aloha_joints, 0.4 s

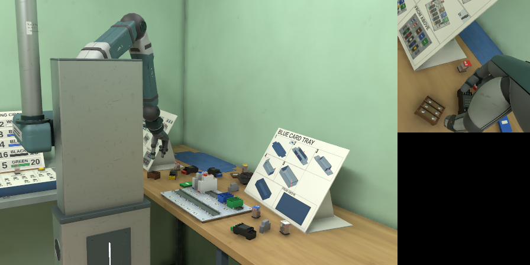R joints 56 52 114 -19 13, 372 -415 108, 8 12 -99, 40 -91 -8, 30, tips 15 16 124, 15 78 125, 6 44 74. Torso joints 792. Base. Camera -1226 362 556, 84 -52 -19, -52 -85 2
[0.970, 0.906, 1.981, -0.326, 0.229, 0.31, 0.015, 0.016, 0.124, 0.015, 0.078, 0.125, 0.006, 0.044, 0.074, 0.792, 0.000, 0.000, 0.000]

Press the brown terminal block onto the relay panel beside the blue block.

[0.948, 0.977, 1.938, -0.348, 0.279, 0.32, 0.015, 0.016, 0.124, 0.015, 0.078, 0.125, 0.006, 0.044, 0.074, 0.792, 0.000, 0.000, 0.000]
